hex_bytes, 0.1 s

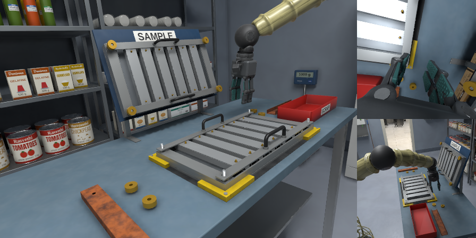R 238 195 890, -8 99 7, -57 -10 82, 46. Base. Camera 295, -2 29 96, 100 8 0

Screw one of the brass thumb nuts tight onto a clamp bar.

6C185582783F7FD839967800800800
